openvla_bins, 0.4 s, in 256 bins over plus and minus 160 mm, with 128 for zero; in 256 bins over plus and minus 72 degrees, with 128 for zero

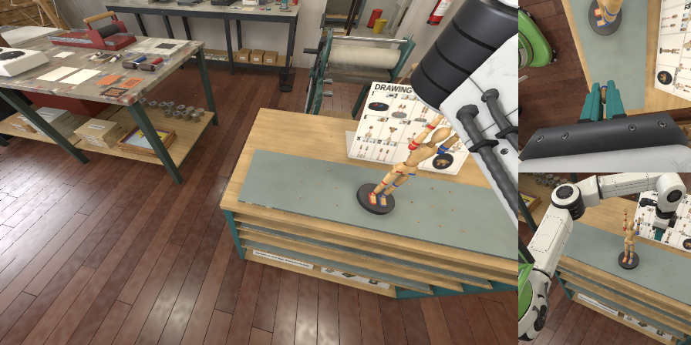R 535 -49 364, 1 62 79, 23 -77 60, 12. Base. Camera 1421, 0 -62 -79

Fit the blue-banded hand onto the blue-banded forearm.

84 80 105 128 129 129 0 128 128 128
